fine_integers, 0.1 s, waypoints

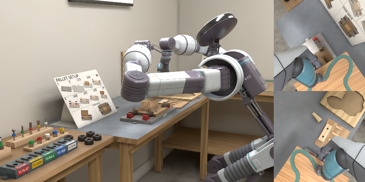R 562 -119 187, 0 77 -64, -1 -64 -77, 1, tips 22 49 151, 34 71 154, 9 70 154. L 544 109 188, 0 -78 -63, -1 -63 78, 0, tips 21 -52 152, 34 -74 154, 9 -72 155. Base. Camera -354 2072 555, 43 -88 -18, -90 -44 -1
56206,-11931,18668,-22664,108,18,52,2177,4937,15126,3390,7079,15443,854,6979,15407,54395,10915,18783,22538,-67,26,37,2134,-5215,15177,3361,-7372,15445,908,-7212,15472,0,0,0

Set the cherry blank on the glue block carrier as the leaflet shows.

56227,-12188,18684,-22723,-22,100,0,2456,7154,14162,3143,5805,14995,740,5486,14603,54438,10935,18828,22641,-32,-7,0,2443,-7445,14258,3132,-6066,14967,768,-5653,14682,-884,4017,0
